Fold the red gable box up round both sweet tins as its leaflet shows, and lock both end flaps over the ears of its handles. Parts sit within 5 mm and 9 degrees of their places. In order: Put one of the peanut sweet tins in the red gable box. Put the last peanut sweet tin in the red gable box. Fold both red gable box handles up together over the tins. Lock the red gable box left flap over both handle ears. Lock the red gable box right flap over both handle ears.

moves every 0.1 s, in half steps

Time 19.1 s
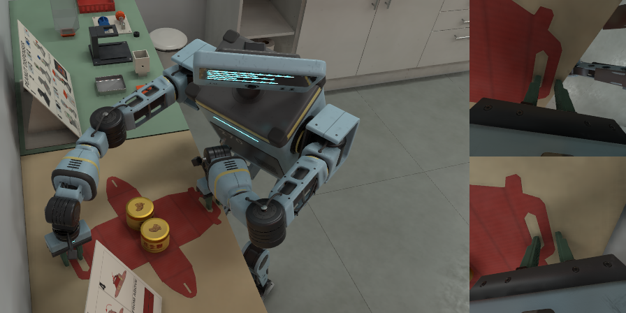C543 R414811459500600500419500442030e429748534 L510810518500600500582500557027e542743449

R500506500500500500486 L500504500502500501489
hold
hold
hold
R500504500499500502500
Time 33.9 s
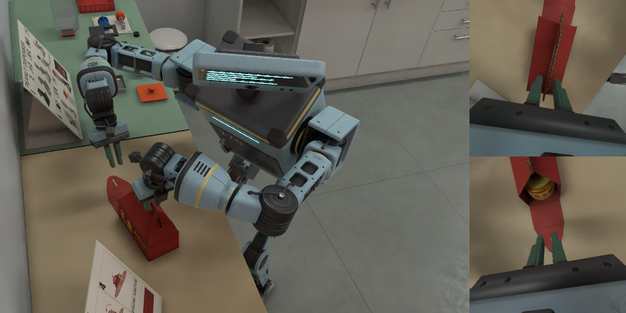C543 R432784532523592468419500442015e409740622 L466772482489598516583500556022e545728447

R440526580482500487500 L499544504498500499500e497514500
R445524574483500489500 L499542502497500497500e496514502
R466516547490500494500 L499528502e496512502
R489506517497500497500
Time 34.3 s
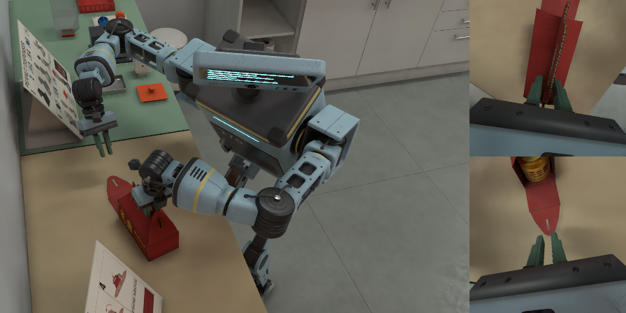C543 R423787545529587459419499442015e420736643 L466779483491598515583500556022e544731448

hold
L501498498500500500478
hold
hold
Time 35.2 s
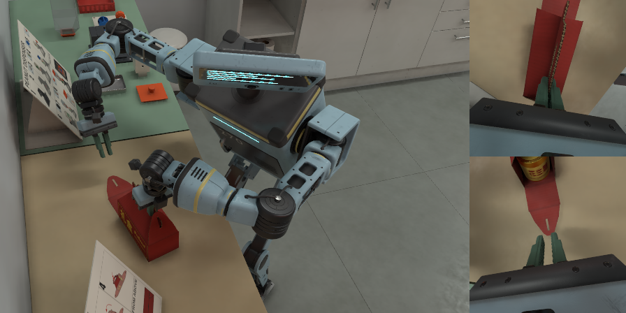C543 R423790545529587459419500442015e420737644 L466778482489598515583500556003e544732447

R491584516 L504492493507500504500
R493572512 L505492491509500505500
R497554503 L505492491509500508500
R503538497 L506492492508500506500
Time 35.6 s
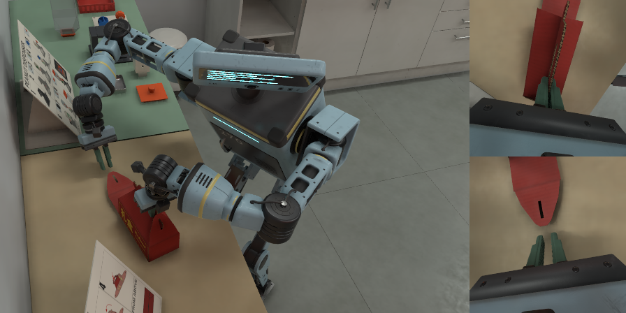C543 R421806547529587459419500442015e420738643 L467777480486597520583500556003e548733445

R509520489 L505494494507500504500
R513508485 L504492495506500502500
R514502480 L503494497505500504500
R513498482
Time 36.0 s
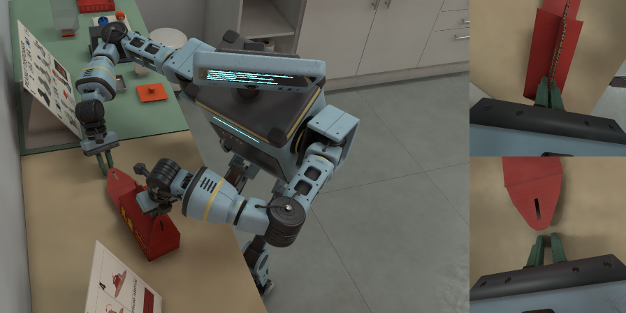C543 R424809544529587459419500442015e418739640 L468776479484596524583500556003e550734444

R509490486 L499498502500500500500
R508480491 L496498505497500497500
R508470491 L495500509495500496500
R509460486 L495500509495500496500
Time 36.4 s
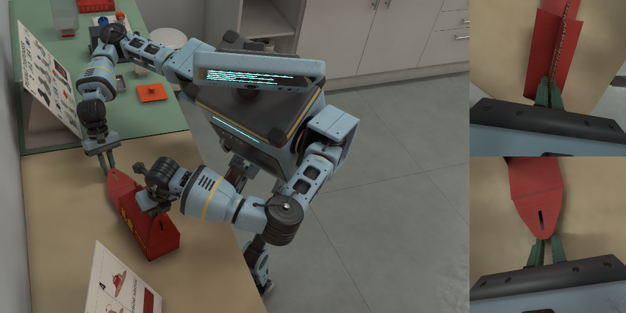C543 R425805542529587459419500442015e417739639 L467777480486597521583500556003e548733445

R515444476 L494502510494500498500
R524432465 L492504509494500498500
R533426455 L494504508497500497500
R539426447 L495504506497500497500
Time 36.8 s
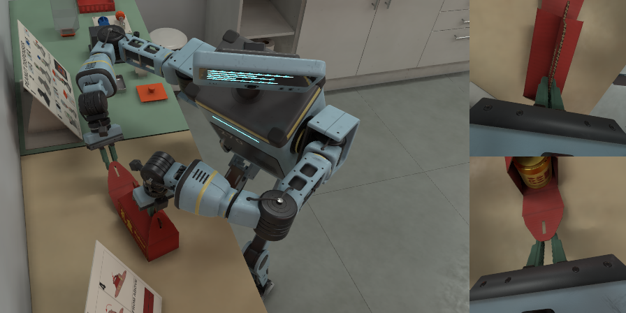C543 R430791535529587459419500442015e414740634 L466778482489598516583500556003e545732447

R544434438e466500435
R549446432e466494416
R548462431 L502500501
R546478436
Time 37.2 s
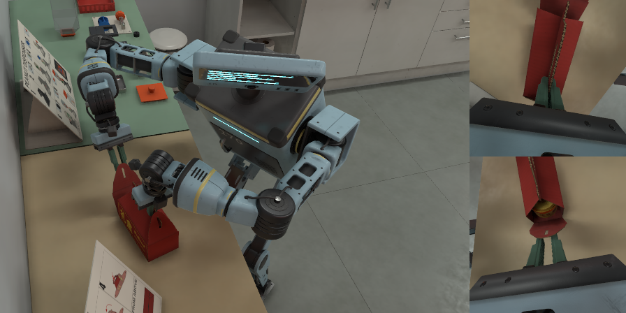C543 R440779521529587460419500442015e407739618 L466778482490598514583500556003e544732448

R539488444 L500500500
R536496452
R527502462
R519506474
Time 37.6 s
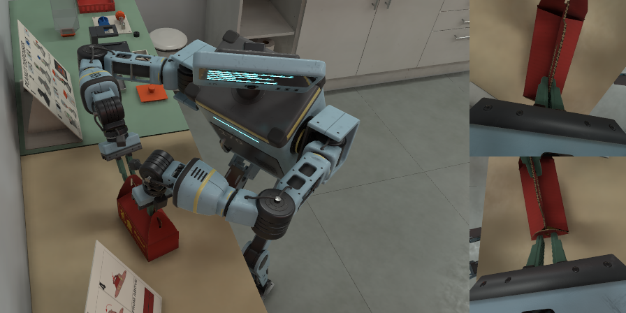C543 R448778510529587459419500442015e404740604 L466778482490598514583500556003e544732448

R513508482
R510508485
R507508488
R508506491
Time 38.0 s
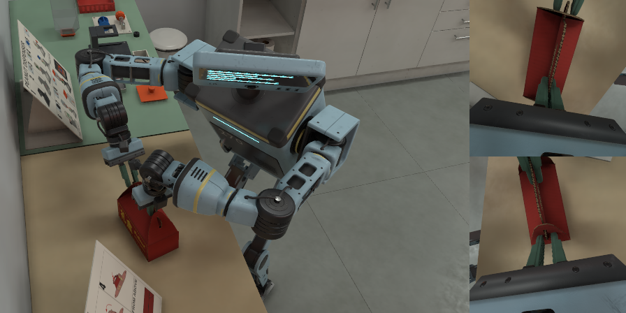C543 R450779506529587459418500442015e404741599 L466778482490598514583500556003e544732448

hold
R500500500
R493486512
R485470521502500501507
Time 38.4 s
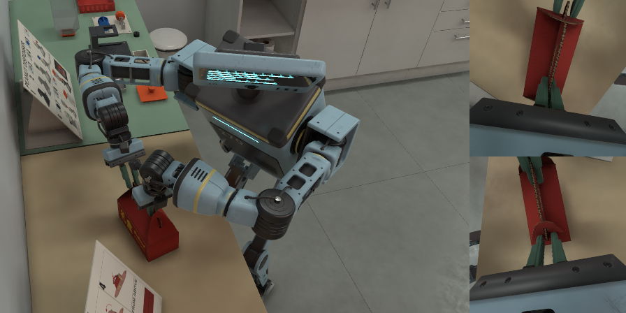C543 R450779507529587459418500442015e404741600 L466778482490598514583500556003e544732448

R487446515510500506500e498470496
R496432505517500511500e498456462
R503452497514500509500
R501484498
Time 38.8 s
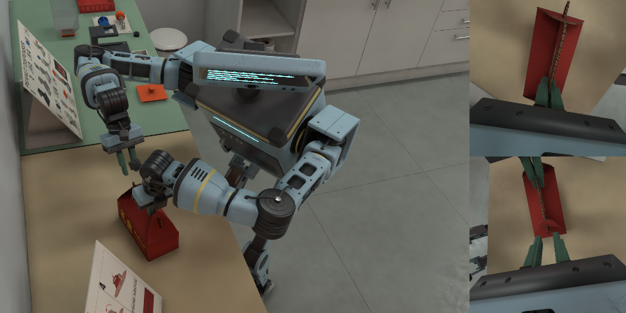C543 R449767509524591466418500442022e404734596 L466778482490598515583500556003e544732448

hold
hold
R495482506502500501507 L500502500501500498519
R490466515503500503514 L500496500
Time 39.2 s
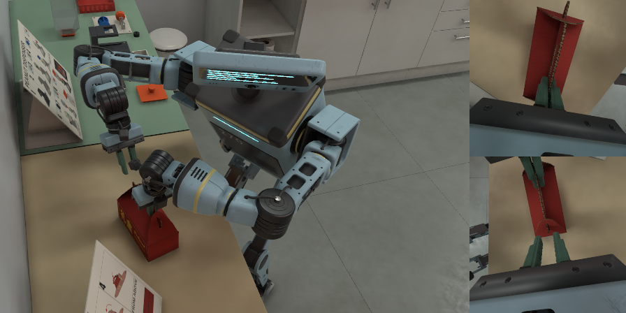C543 R448766509523592468418500442028e404733596 L466778482490598514583500556003e544732448

R486458520503502503500 L501460498
R485460521503502503507 L502418494502500501517e503456503
R486460520503500503500e500494506 L511404481505500504500e519452495
R488458521503500503507e504480508 L523408467506500505515e515474494
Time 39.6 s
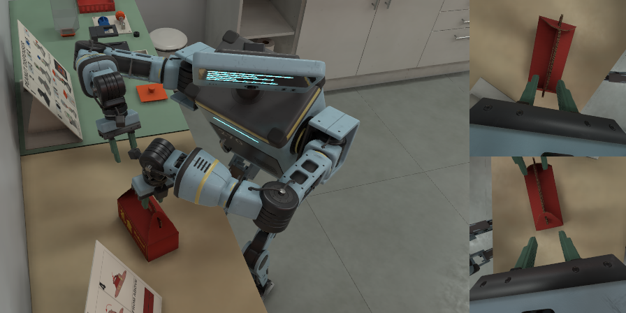C543 R445757514521593469418500443043e404731598 L467765481489598516583500556035e545725448

R487458518505500504500e504472511 L529412456508500506500e540472484
R487464518 L528422458510500506500e540468487
R493478512 L518450473507500504500
R497492503503502500500
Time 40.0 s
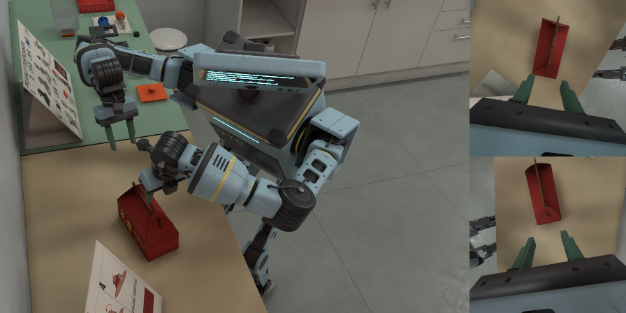C543 R443749518520594471418500443050e404727600 L472748473485596522583500556050e553720445

hold
R498500499500500500500 L500502500
R500500500
hold
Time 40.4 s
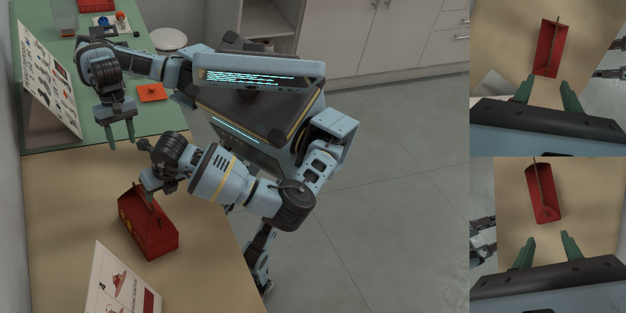C543 R443749518519594472418500443050e404727599 L472748473486596522583500556050e552720445

hold
hold
hold
hold
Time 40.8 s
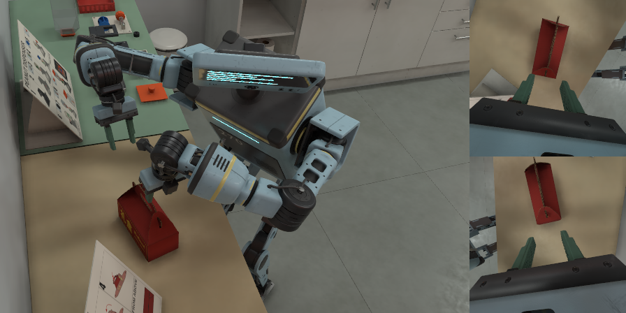C543 R443749518519594472418500443050e404727599 L472748473486596522583500556050e553720445

hold
hold
hold
hold
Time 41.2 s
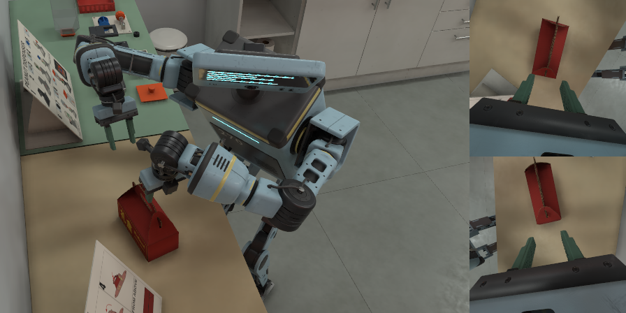C543 R443749518519594472418500443050e404727599 L472748473486596522583500556050e553720445

done
